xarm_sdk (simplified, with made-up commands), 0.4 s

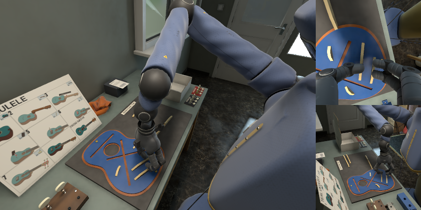R 411 221 50, -7 1 -100, -99 13 7, 18, tips 0 -21 159, 15 19 160, -15 20 161. Base. Camera 171 483 625, 49 -62 -62, -76 -65 6
arm.set_servo_cartesian([410.6, 220.8, 50.4, 176.0, 0.3, -97.3])
arm.set_gripper_position(100)
arm.move_thumb(0.0, -21.1, 158.5)
arm.move_index(15.2, 18.9, 159.8)
arm.move_middle(-15.2, 19.6, 160.7)
base.move(0.0, 0.0, 0.0)

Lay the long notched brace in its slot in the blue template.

arm.set_servo_cartesian([448.7, 136.9, 55.7, 177.4, 0.3, -91.0])
arm.move_thumb(0.0, -20.8, 158.6)
arm.move_index(15.2, 19.0, 159.7)
arm.move_middle(-15.2, 19.7, 160.6)
base.move(-0.1, 0.0, 0.0)
